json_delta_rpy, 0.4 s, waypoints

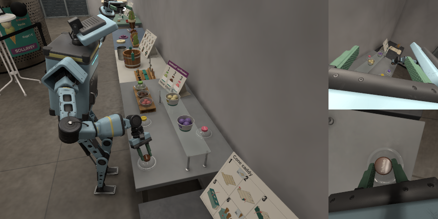R 438 -519 51, 28 -41 -87, -82 -58 1, 40. L 300 329 652, 56 -82 -8, -82 -57 10, 110. Base. Camera 491 -1305 915, 5 82 -58, 100 -6 0

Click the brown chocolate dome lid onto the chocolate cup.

{"right": {"position": {"x": 1.2, "y": 25.3, "z": 30.1}, "rotation": {"roll": 0.0, "pitch": 0.0, "yaw": 3.9}, "grip": 0.28}, "base": {"forward": 0.0, "left": 0.1, "turn_left": 0.0}}
